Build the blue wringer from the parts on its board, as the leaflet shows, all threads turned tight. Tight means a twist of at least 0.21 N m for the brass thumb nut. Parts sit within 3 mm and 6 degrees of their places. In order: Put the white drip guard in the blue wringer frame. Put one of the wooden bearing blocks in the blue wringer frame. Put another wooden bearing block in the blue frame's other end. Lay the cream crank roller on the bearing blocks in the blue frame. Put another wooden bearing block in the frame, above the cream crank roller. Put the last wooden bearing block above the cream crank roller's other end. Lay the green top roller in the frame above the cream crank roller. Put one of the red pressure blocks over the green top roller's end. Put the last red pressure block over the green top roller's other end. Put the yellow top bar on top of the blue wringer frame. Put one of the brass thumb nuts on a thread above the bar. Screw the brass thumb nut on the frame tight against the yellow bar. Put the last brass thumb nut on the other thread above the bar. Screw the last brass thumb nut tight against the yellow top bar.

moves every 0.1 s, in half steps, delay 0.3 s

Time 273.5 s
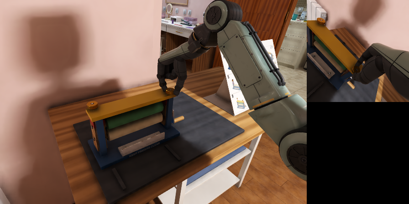C531 R514570392500600500426500567012t518534650i522577650m508554583r487551575e577561311

Rt494498500i504503500
Rt486502500i512498500
Rt481507500i517493500
Rt484510500i515491500
Rt494510500i507491499
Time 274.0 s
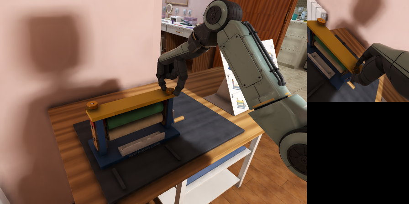C531 R514570392500600500426500567018t518530649i523581650m508554583r487551575e577561311

Rt504511499i498490498
Rt509512499i493488497
Rt511508500i494492498
Ri495493498
Rt511506499i495494497
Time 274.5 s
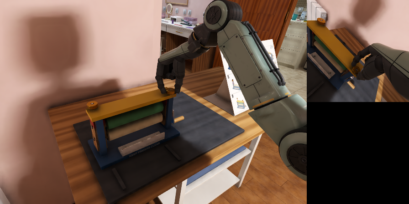C531 R514570392500600500426500567001t503542649i538569649m508554583r487551575e577561311

Rt512507498i494494497
Rt513507498i493494497
Rt514508497i492493497
Rt514509497i492492497
Rt513511497i493491497
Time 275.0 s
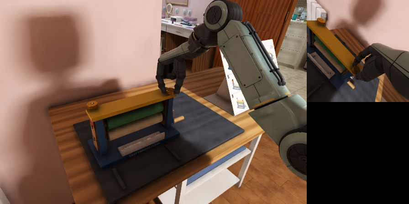C531 R514570392500600500426500567006t507538649i533572650m508554583r487551575e577561311

Rt511512497
Rt506501500i497501500
Rt504498499i498504500
Rt503497499i499505500
Rt498497499i502504499
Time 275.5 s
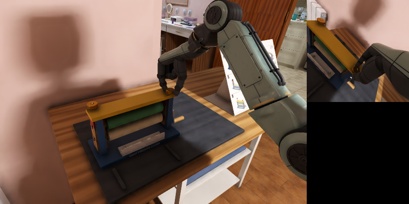C531 R514570392500600500426500567013t520533650i521577650m508554583r487551575e577561311

Rt489500500i509500500
Rt482505500i516495500
Rt481509500i516491500
Rt489510500i510491499
Rt500511500i501490499
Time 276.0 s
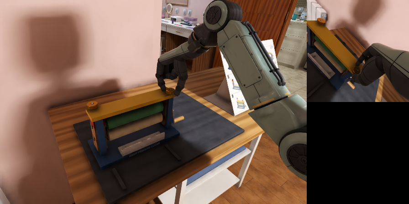C531 R514570392500600500426500567018t515531649i526581650m508554583r487551575e577561311

Rt508512500i495489498
Rt510511499i493489497
Rt511507500i495493498
Rt511506499i495494497
Rt512506499i494494497
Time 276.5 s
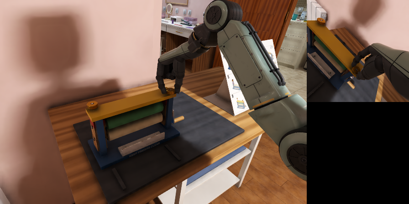C531 R514570392500600500426500567001t503542649i537569650m508554583r487551575e577561311

Rt513507498i493494497
Rt513508498i492494497
Rt514509497i492493497
Rt513510497i492491497
Rt512512496
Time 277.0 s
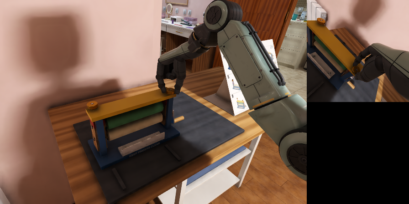C531 R514570392500600500426500567008t510537649i530574650m508554583r487551575e577561311

Rt510513496i497490497
Rt505499500i498503500
Rt504496500i499505500
Rt501496500i500505500
Rt493498500i506502500
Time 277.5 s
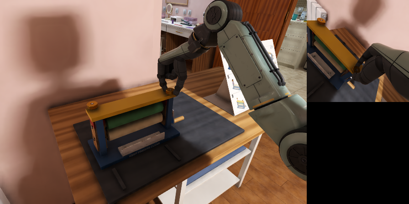C531 R514570392500600500426500567013t519533649i521577650m508554583r487551575e577561311

Rt485503500i514498500
Rt481508500i517493500
Rt486510499i513491499
Rt496511499i505490499
Rt505512499i497489498
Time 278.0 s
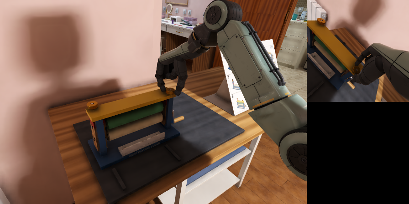C531 R514570392500600500426500567014t508533650i533579650m508554583r487551575e577561311

Rt509512499i493488497
Rt510507500i494492498
Rt511506500i495493498
Rt512506499i494494497
Rt513506499i493494497
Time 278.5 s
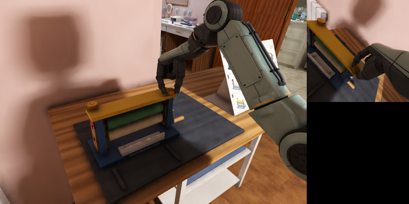C531 R514570392500600500426500567000t503542649i537569650m508554583r487551575e577561311

Rt514507498i492494497
Rt515508498i492493497
Rt516509498i492492497
Rt516510498i493491497
Rt516511497
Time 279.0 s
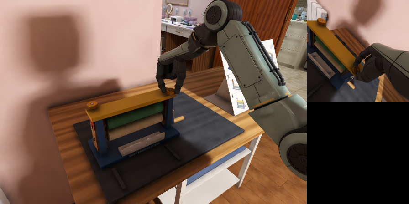C531 R513570392500600500426500567008t507537649i529574650m508554583r487551575e577561311

Rt511510497i499491497
Rt510503499i500498499
Rt509496500i499505500
Rt509495501i499506500
hold
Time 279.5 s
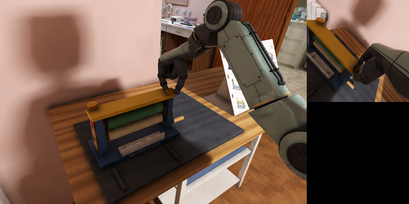C531 R514570393500600500426500567010t513535648i521576650m508554583r487551575e577561311

Rt500498500
hold
Ri501500500
Ri499500500m500500501
Rt499500500m500500503r500498504
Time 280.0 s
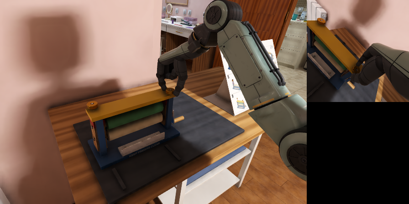C531 R514570392500600500426500567019t521530649i521582650m508554583r487551575e577561311

hold
Rt499502500i500499500m500499506r500498504
R501502498t499505500i500495500
hold
R501502496t500501500i501495500
Rt500499500i501495500
Rt501506499i501495499m500500499
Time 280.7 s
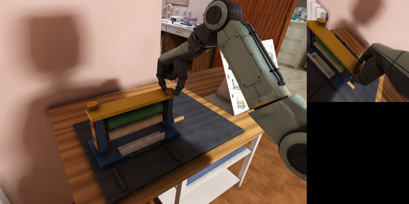C531 R514570392500600500426500567015t520532649i520580650m508553589r487548579e577561311

Rt501516496i502486496m500500496r500501497
Rt502526492i503478492r500500496
Rt503526491i504477491m500500496
R501500498500502500500t503526492i504476492m500500496r500500497
R501500498500504500500m500500496r500500497
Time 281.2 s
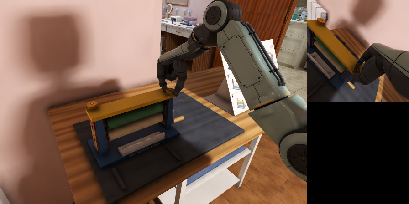C531 R513571392500600500426500567011t519534648i521576650m508553587r487549577e577561311

R501500498500506500500i504476492m500500496r500500497
R501500498500510500500t504526492m500500496r500500497
R501500498500520500500m500500496r500501497
R501500498500530500500
R501500498501536498500m500500497r500501497
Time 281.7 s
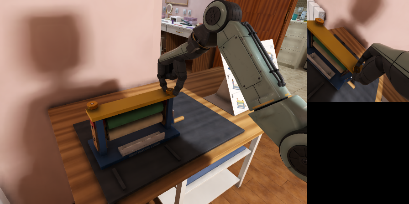C531 R514571392500600500430500571011t519534648i522576650m508553581r487549573e577561310

R501500498501538498500
R503500500502536501500t509526492m500501498r500501498
R504500501502536501500
R504500501501536498500t512526492r500502499
R503500500500536497500
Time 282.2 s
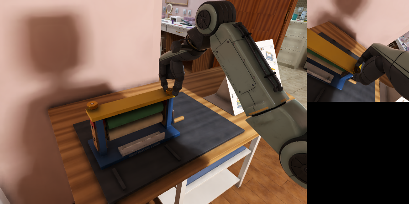C531 R513571392500600500452500588011t514534648i523576650m508553577r487550569e575562307

R506500499500538500500
R507500500500538500500t511527491
R506500499500538500500
R503500500501534498500
R501500498500520497500t512527492i501478492
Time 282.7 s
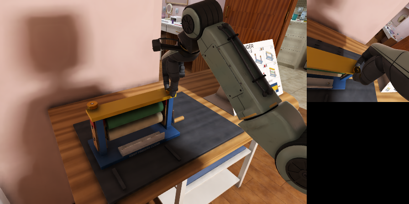C531 R513570392499600500488500599011t516534648i523575650m508554576r487552568e571561306

R503500500498508499500
hold
hold
Rt511522494i502484495
Rt510517496i501490497m500499503
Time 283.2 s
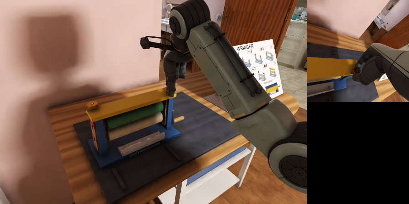C531 R513570392500600500503500600012t516533649i521575650m508554576r487552568e568560306

Rt507500502i500510503m499495523r500499502
Rt502473503i505535503m497525562r500498505
Rt499461500i505541501m496562568r500499506
Rt498463498i506531499m500567548r500499507
Rt500475495i506519496r500499507
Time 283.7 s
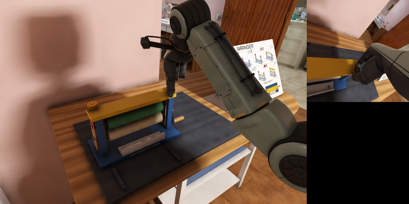C531 R514570392500600500504500600012t521532650i521579651m508549589r487551569e568560306

Ri504511497m503521500
Rm502513500r500499504
Rm501509500
hold
hold
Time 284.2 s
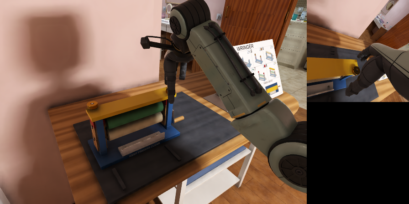C531 R514570392500600500504500600115t520488648i530623650m508621649r487549579e568560306

hold
R502502497500492500500t500504501i501500500m500499500
R502502497500484500500t500509501i501496500m500496500
R502500497500482500500t500510501i500495500m500495500
R502500497502482501500i500497500m500495500
R500500497502480501500t499506500i500502498m500495500
